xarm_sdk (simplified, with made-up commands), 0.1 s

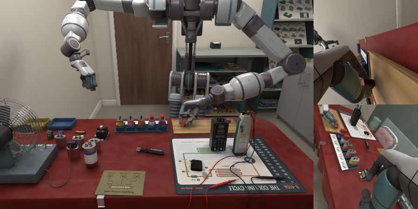R 374 -527 196, 1 -1 -100, 57 82 0, 10, tips 24 37 133, 26 80 136, 8 54 93. L 352 3 37, 81 -30 -50, 30 95 -10, 3, tips 21 -41 153, 24 -74 154, 9 -56 78. Base. Camera 1438 65 600, -90 -18 -39, -19 98 -1
right.set_servo_cartesian([374.3, -526.8, 195.6, 179.9, 0.6, 145.4])
right.set_gripper_position(69)
right.move_thumb(24.3, 36.9, 133.5)
right.move_index(26.1, 80.0, 135.9)
right.move_middle(8.4, 53.9, 93.1)
left.set_servo_cartesian([352.3, 2.8, 37.0, -169.2, 59.4, 172.0])
left.set_gripper_position(24)
left.move_thumb(21.4, -41.1, 152.6)
left.move_index(24.1, -73.9, 154.5)
left.move_middle(8.7, -55.9, 78.5)
base.move(0.0, 0.0, 0.0)

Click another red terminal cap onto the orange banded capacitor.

right.set_servo_cartesian([374.5, -526.7, 195.6, 179.9, 0.6, 145.4])
right.move_thumb(24.3, 37.0, 133.5)
right.move_index(26.2, 79.5, 135.8)
right.move_middle(8.4, 54.0, 92.4)
left.set_servo_cartesian([350.4, 3.7, 32.0, -169.3, 59.3, 171.9])
left.set_gripper_position(0)
left.move_thumb(24.2, -52.9, 149.5)
left.move_index(25.9, -62.5, 150.8)
left.move_middle(8.7, -55.9, 78.4)
base.move(0.1, 0.0, 0.0)
